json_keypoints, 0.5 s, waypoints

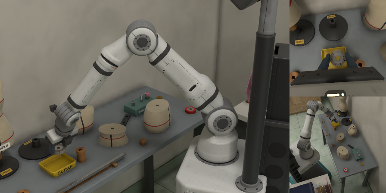R 646 145 82, 43 -25 -87, -47 -88 1, 49. Base. Camera -137 1316 984, 30 -84 -45, -94 -33 -2
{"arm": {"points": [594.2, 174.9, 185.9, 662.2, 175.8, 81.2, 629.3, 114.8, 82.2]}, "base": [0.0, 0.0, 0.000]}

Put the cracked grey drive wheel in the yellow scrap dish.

{"arm": {"points": [594.3, 182.5, 160.9, 660.5, 187.0, 56.5, 638.3, 131.5, 57.2]}}
